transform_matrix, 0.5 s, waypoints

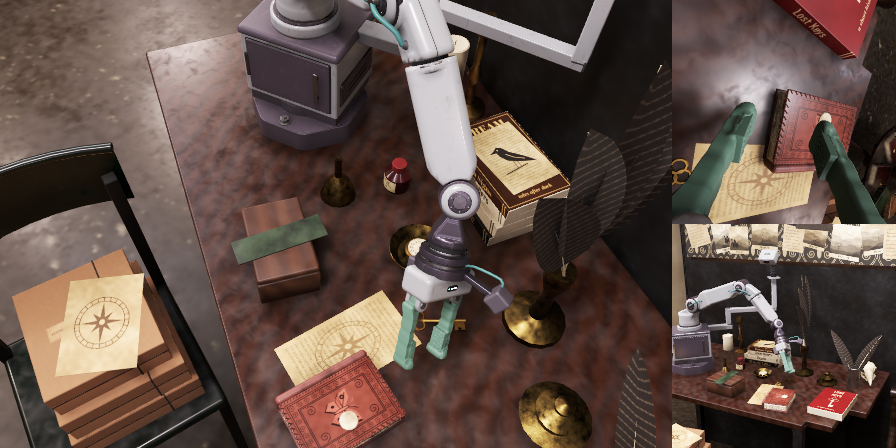R 440 417 111, 56 12 -82, 74 -51 43, 47. Camera 776 460 836, -52 -27 -81, -46 89 0
matrix: 0.372 0.739 0.561 0.440 0.849 -0.515 0.115 0.417 0.374 0.434 -0.819 0.111; gripper: 0.047

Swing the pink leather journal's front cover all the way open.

matrix: 0.302 0.581 0.755 0.506 0.848 -0.526 0.065 0.441 0.435 0.621 -0.652 0.092; gripper: 0.044
